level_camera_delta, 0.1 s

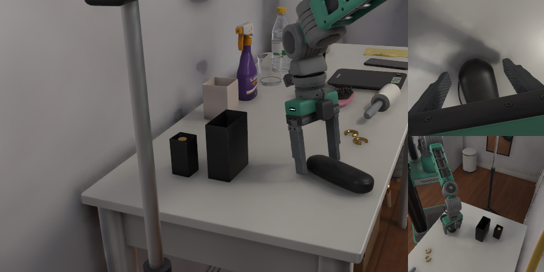R 216 521 1058, 10 99 -14, 81 0 59, 90. Camera 547, -2 39 92, 100 5 0

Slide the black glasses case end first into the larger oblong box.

R501507499500500500500
